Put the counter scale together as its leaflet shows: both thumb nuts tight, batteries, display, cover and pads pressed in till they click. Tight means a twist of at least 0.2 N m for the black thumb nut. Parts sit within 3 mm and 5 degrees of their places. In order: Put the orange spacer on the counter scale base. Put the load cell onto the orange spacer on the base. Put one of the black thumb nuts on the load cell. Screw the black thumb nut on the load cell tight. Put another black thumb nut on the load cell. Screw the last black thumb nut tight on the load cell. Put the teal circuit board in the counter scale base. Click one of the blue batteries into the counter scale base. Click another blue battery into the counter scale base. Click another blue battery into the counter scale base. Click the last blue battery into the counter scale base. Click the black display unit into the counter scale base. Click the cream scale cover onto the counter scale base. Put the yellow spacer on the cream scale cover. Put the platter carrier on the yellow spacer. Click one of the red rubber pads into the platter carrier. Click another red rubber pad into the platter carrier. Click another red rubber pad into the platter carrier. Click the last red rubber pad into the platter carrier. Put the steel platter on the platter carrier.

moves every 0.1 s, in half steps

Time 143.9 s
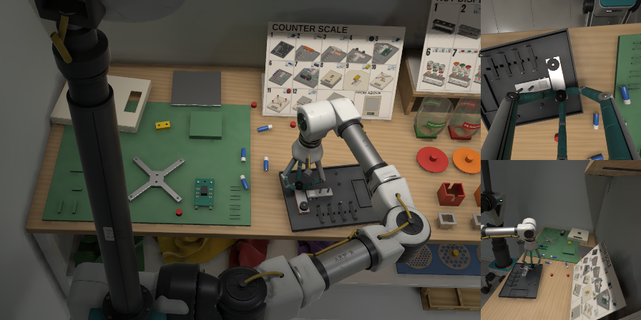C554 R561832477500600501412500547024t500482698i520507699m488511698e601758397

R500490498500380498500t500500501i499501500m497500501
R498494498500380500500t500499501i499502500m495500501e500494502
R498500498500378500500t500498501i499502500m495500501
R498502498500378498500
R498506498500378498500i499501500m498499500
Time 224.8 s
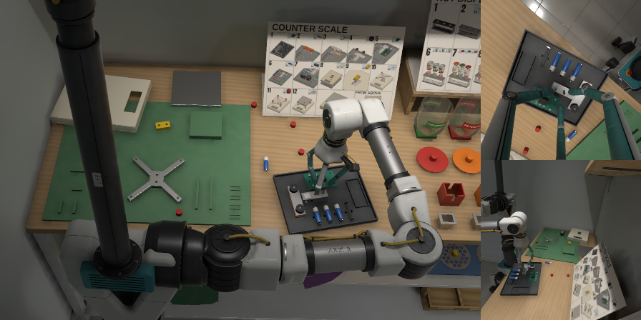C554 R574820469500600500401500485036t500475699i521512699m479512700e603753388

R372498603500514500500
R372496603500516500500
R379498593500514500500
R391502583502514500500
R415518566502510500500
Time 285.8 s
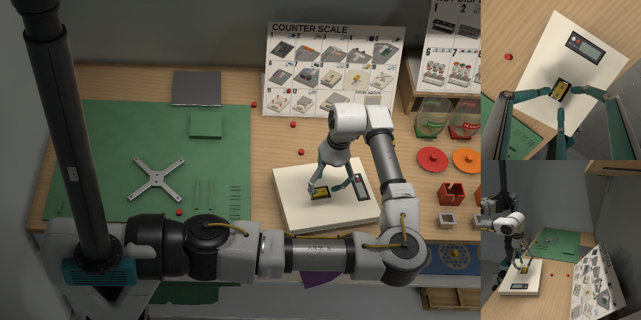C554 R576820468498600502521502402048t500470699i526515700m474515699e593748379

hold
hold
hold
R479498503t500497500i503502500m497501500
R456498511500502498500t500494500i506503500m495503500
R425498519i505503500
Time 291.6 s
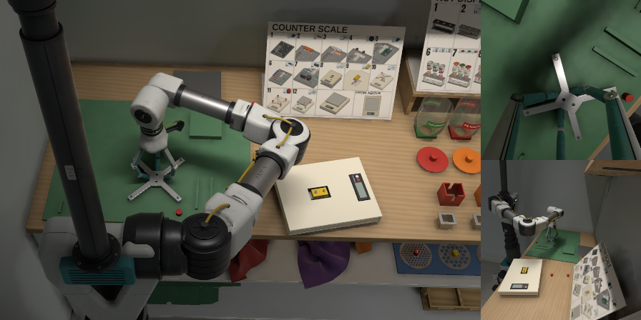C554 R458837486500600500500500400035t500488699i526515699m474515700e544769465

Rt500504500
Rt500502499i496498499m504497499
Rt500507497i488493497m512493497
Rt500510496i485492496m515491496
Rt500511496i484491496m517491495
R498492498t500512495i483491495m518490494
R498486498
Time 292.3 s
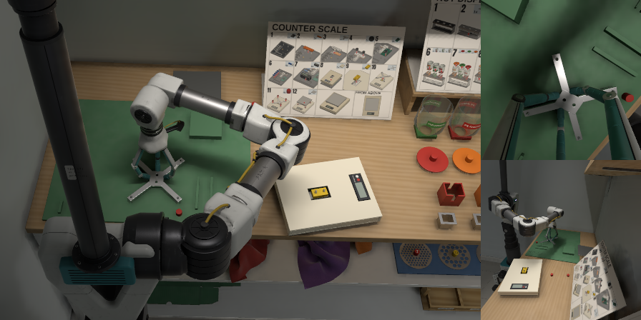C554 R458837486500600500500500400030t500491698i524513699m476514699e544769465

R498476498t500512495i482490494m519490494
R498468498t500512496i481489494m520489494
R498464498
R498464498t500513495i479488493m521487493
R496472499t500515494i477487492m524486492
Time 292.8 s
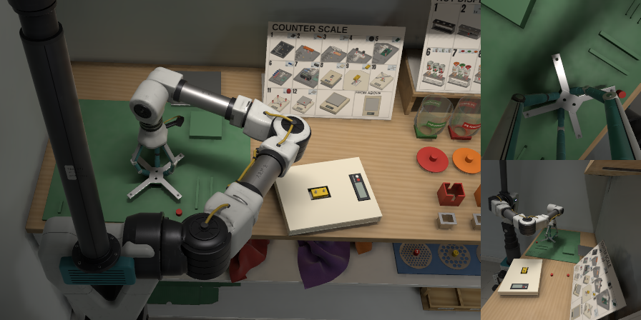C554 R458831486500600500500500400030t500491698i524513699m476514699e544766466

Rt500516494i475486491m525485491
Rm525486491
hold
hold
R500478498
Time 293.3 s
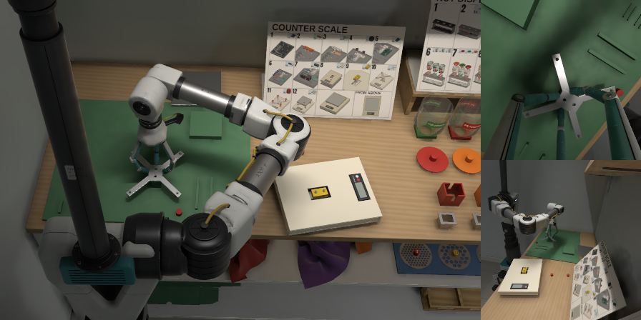C554 R458829486500600500500500400029t500491698i524513699m476514699e544765466

R502458498500502500500
R512446498500506500500
R529448498500510500500
R553462499500518500500
R577478498500524500500e573486453
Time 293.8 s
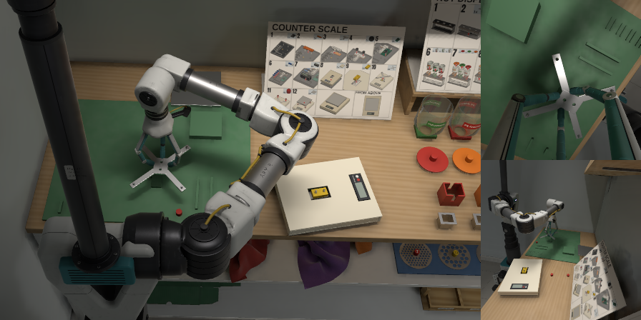C554 R464820486500600500493500400029t500491698i524513699m476514699e547761464

R603490497498532502500e591490433
R623494498498538502500
R641496498498546502500
R650498497498548500500
R654498491498550500500
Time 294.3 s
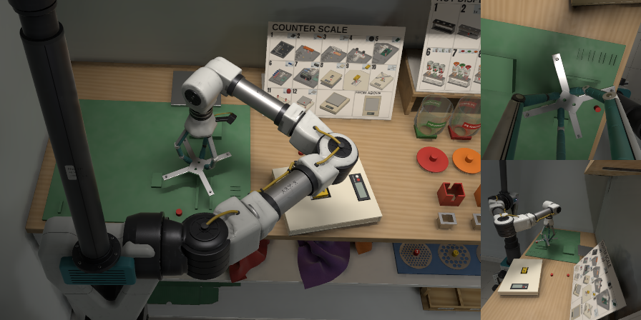C554 R493820486498600499462498407029t500491698i524513699m476514699e569760446

R655496485498550500500
R656496482498552502500
R656496476498552502500
R655496469498552500500
R654496465498550500500
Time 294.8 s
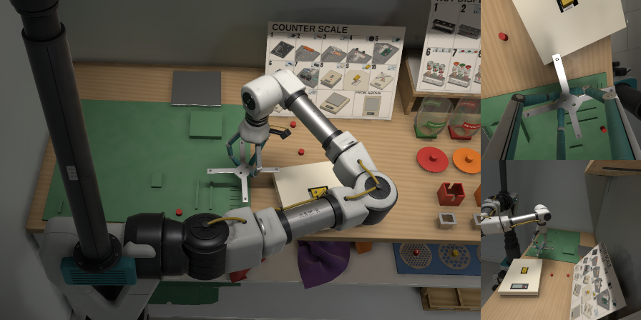C554 R527820482496600499430496429029t500491698i524513699m476514699e586757418

R654496463498550500500
R654496463498550500500
R652496463498550500500t500515495i475485491m525485491
R648496464498548500500
R635496467498544502500
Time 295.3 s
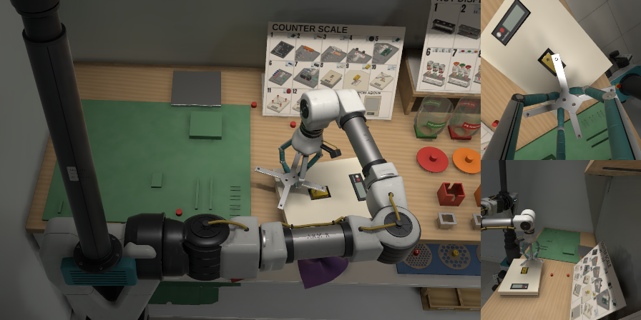C554 R561820474495600499409495459029t500491698i524512699m476514699e593751393

R621498471498540502500
R598504474498534500500e504494456
R577514480498526500500
R550524486498516500500
R527530491498510498500
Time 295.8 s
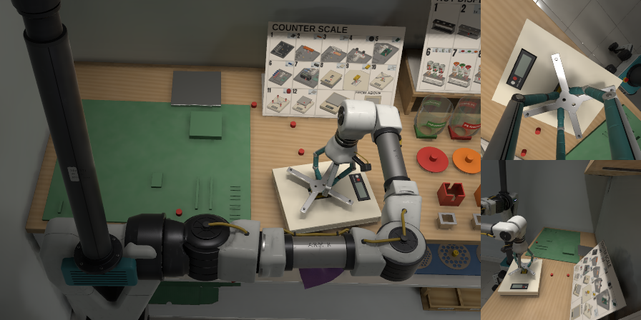C554 R579823470493600498402493479029t500491698i523512699m476514699e593749382

R509522495500504498500
R500510498
hold
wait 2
R496498499
R496502501
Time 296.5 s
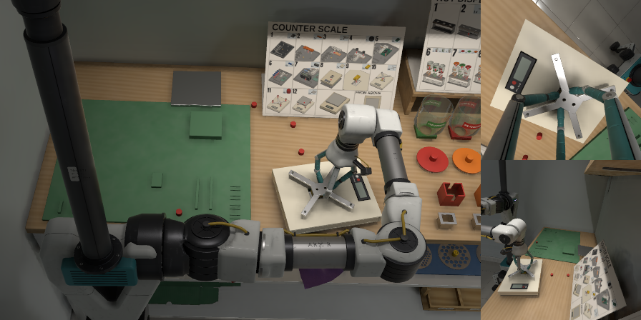C554 R580826470494600499402494481029t500491698i523512699m476514699e593749382

R496502501500502500500
hold
hold
hold
R496496499500500498500
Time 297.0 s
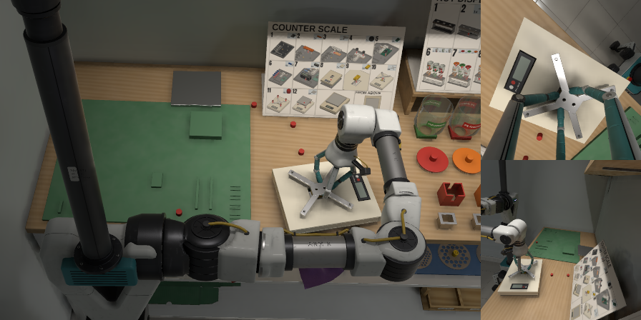C554 R580826471494600499402494481029t500491698i523512699m476514699e593749382

hold
R496500498
R498506498
R498512498
R498512498
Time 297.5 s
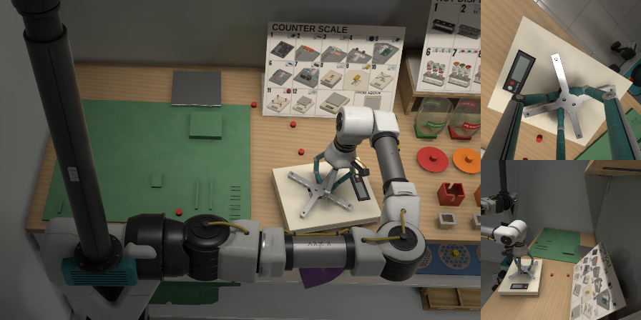C554 R580828471495600499402495481029t500491698i524512699m476514699e593749383

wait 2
R496498498
hold
Rt500515495i475487491m524484491
hold
R498498500498500500500t500512496i481490494m518488494
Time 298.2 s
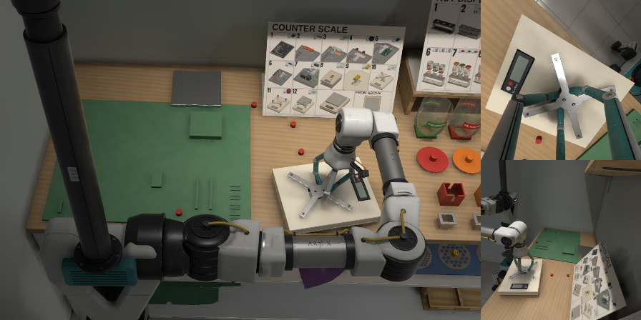C554 R580829470495600499402495481029t500490698i524512699m476513699e593749383

Rt500504498i493497498m506496498
Rt500499500i501500500m500501500
Rt500499500i501501500m499501500
Rt500499500i501501500m499501500
Rt500498500i501501500m498501500
Rt500492500i504503500m495503500
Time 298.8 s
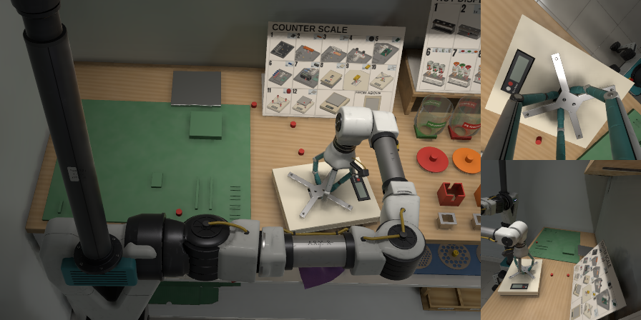C554 R580829471495600498402495481036t500487698i527514699m473515699e593750383

Rt500477500i510506500m491506500
Rt500471500i510507500m490506500
Rt500474500i506504500m494503500
R498498498t500483500i500501500m499500500
R498490498t500491501i498499501m502499501
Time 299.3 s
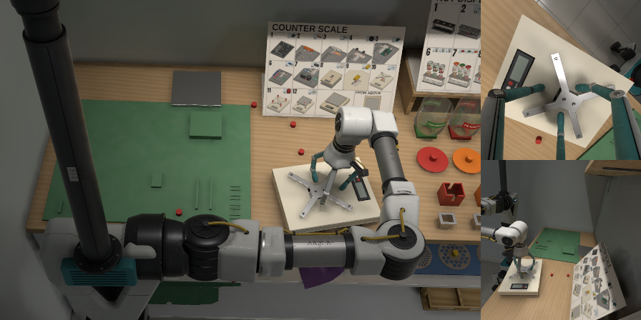C554 R580829471495600498402495481073t500454698i536520699m464520699e593750383

R498480498t500497502i496498501m504498501
R498464498t500504501i496498500m504498500
R498454498t500510501
R498452498t500510500
R498458498t500507500
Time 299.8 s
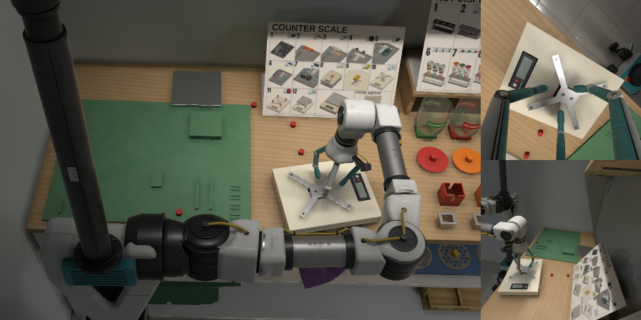C554 R580821471495600498402495481062t500462700i532518699m468518699e593749383

R498472498
hold
hold
hold
R484496502502494500500t500503500i498499500m502499500
R467496504502488500500t500509500i493496500m507496500
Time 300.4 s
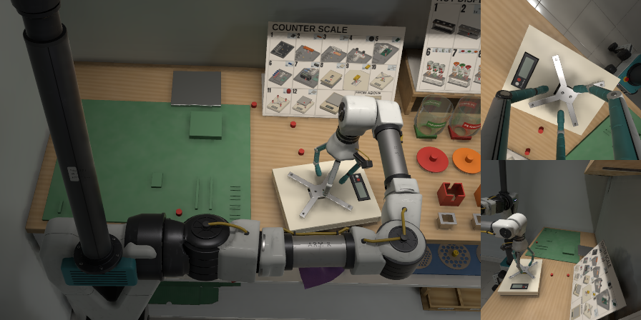C554 R579819471495600498402494481059t500464700i531518699m468518699e593749383

R447496507502478498500t500512500i490494500m510494500
R430498511502472498500t500511500i490494500m510494500
R409498515502462498500t500505500i496498500m504498500
R391498516502456500500
R372498520502446500500t500506498i494497498m506497498
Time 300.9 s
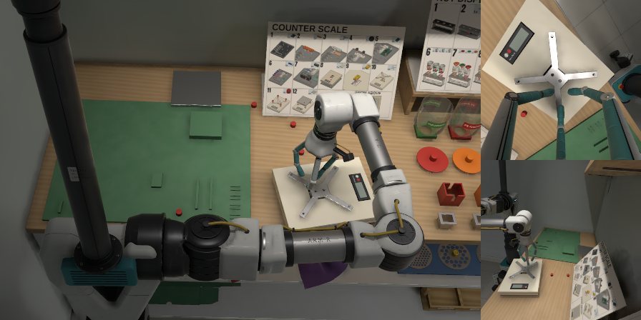C554 R564819473496600499409496459034t500478700i521512699m479512699e593750389

R358498522502440498500t500501500i498499500m502499500
R348498525502436498500t500503499i497498499m503498499
R341496526502434498500t500497501i501501501m499501501e478518608
R339496526502432498500
R339496526502432498500
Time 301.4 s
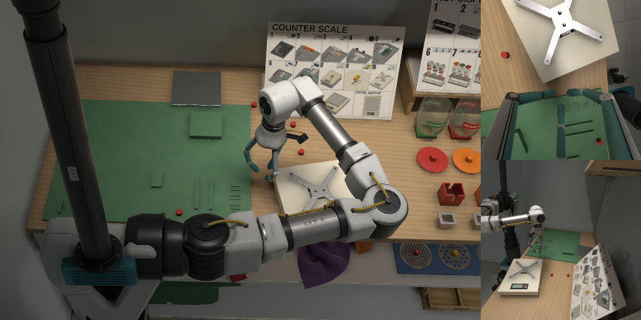C554 R532819479498600499438498421030t500479699i518511699m481511699e589755411

R339498526502432498500
R342498524502432500500
R349498513502434500500
R359498498502436500500
R377498468502436498500
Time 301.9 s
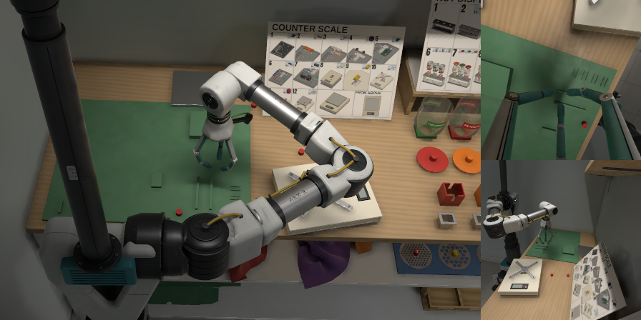C554 R499819483500600499484499401030t500478700i518511699m481511699e574759439

R393498438502434500500e455504555
R415498409500438500500e472500533
R433496395500442500500
R447498394500450500500
R458502406500456502500
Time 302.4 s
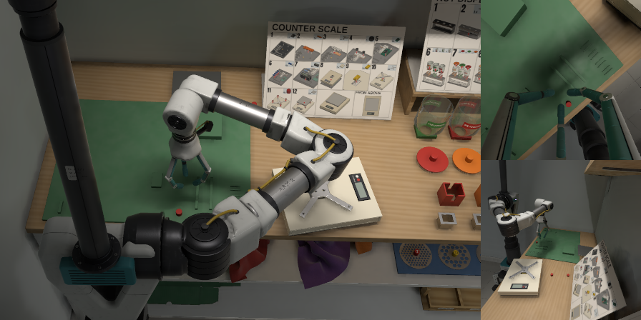C554 R480819466501600501529500404030t500478700i518511699m481511699e566760449

R467516425498466502500
R477530445498476500500
R484542466498486500500
R490544481
R495530491
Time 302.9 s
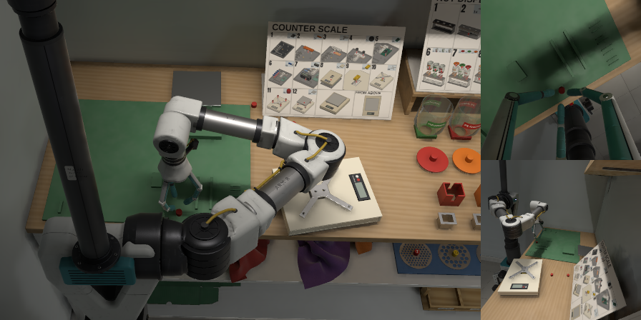C554 R476826454500600500546500411030t500478700i518511699m481511699e563764452

R499514496500498500500
hold
hold
hold
R498514498
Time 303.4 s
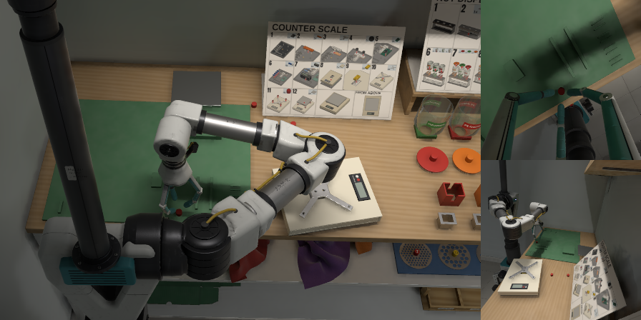C554 R476828454500600500547500412030t500478700i518511699m481511699e563765451

R501528496
R501542496500502500500
R500544498
R498536498
R498526498
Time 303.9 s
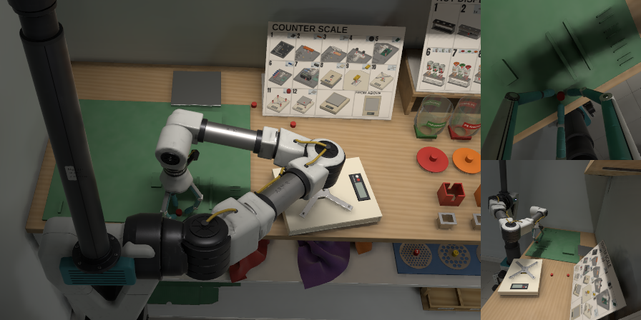C554 R476837454500600500546500411030t500478700i518511699m481511699e564769450

R498514498
hold
hold
hold
Rt500503500i498499500m502499500
Rt500509500i494496500m507496500
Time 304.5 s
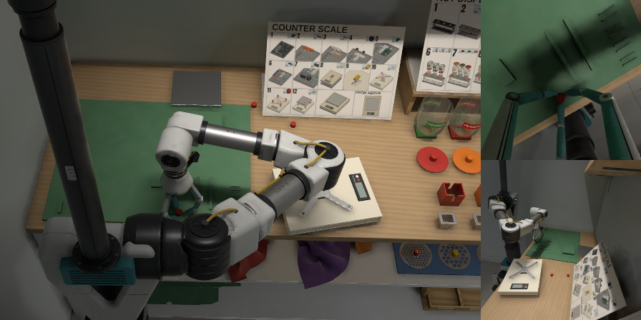C554 R476838454500600500546500411027t500480700i517510699m483510699e564770449

Rt500501500i499499500m501499500
Rt500507497i491494497m509494497
Rt500514495i483490494m517490494
Rt500517494i480488492m521488492
R498496498
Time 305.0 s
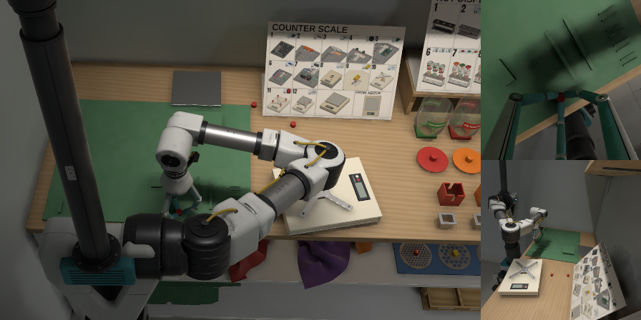C554 R476838454500600500546500411012t500487698i511506698m489507698e564770449

R498492498
R498486498t500513496i482490493
R498476498
R498470498e508482499
R498466498e506478501
